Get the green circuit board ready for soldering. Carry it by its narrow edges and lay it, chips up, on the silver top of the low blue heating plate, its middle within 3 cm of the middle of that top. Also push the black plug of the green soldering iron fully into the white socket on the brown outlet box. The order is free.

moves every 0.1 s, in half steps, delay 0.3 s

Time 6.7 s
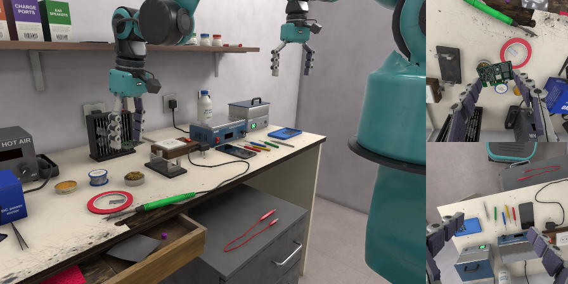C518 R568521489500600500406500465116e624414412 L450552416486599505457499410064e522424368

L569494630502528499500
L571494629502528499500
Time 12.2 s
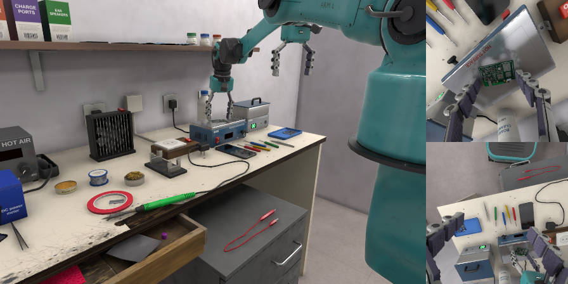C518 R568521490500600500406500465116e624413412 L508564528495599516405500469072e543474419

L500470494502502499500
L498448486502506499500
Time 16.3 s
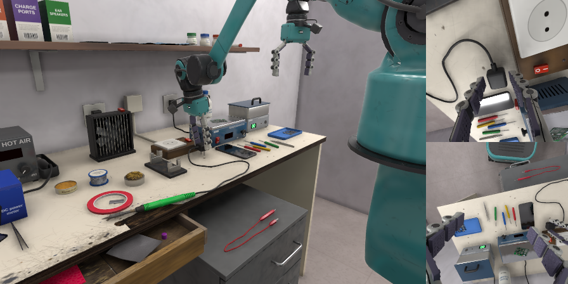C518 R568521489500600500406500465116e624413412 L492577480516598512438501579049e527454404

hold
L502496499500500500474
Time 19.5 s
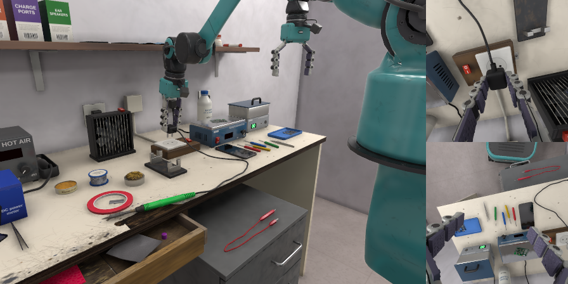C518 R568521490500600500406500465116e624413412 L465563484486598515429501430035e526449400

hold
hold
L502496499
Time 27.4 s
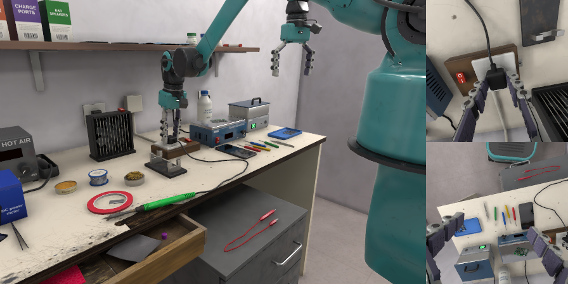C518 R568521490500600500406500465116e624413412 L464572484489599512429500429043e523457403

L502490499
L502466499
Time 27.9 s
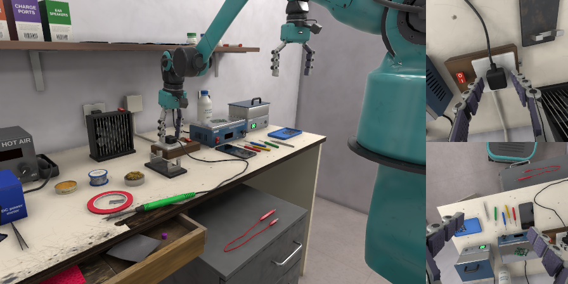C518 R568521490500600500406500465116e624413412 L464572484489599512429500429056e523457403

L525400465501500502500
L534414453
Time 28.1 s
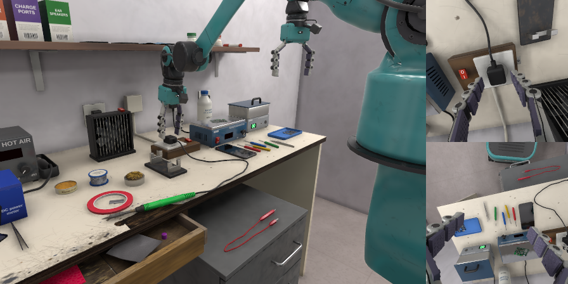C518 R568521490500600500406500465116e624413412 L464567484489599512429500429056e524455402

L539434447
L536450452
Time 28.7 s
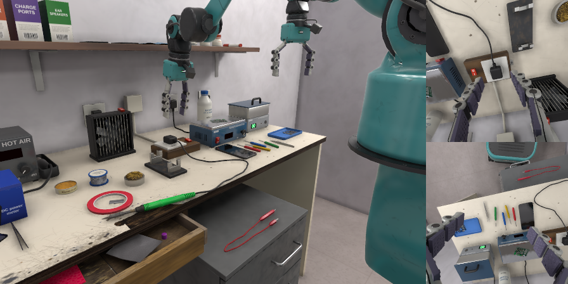C518 R568521489500600500406500465116e624413412 L471548475488598512429500429056e531436393

hold
L501496498
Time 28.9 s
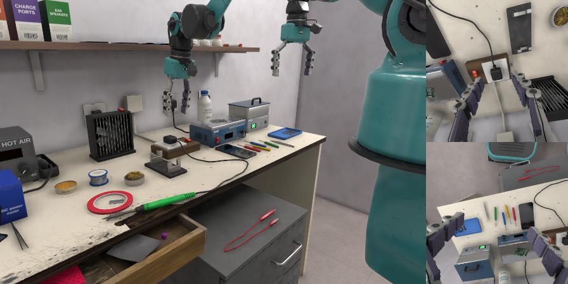C518 R568521489500600500406500465116e624414412 L472547474488599512429500429056e532434392

hold
hold
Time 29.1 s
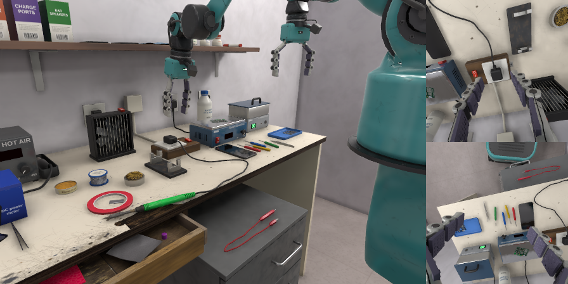C518 R568521490500600500406500465116e624414412 L472547474488599512429500429056e532434392

hold
hold
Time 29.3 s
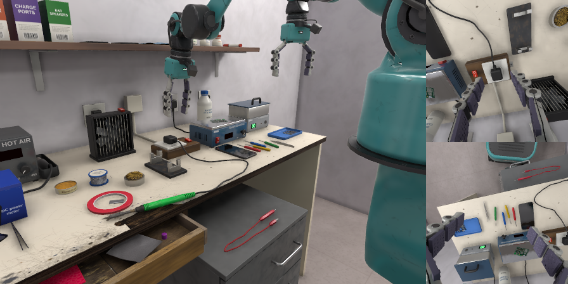C518 R568521490500600500406500465116e624413412 L472547474488599512429500429056e532434392

hold
hold
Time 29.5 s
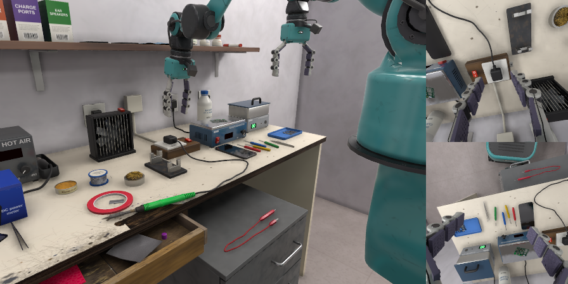C518 R568521490500600500406500465116e624413412 L472547474488599512429500429056e532434392

hold
hold
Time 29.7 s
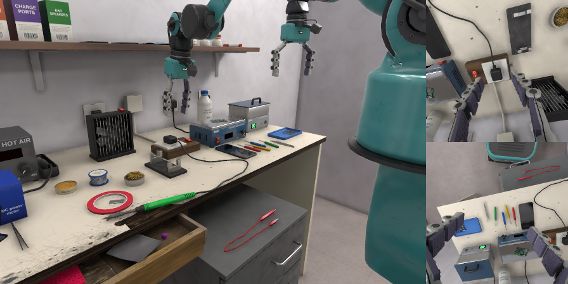C518 R568521490500600500406500465116e624413412 L472547474488599512429500429056e532434392

done
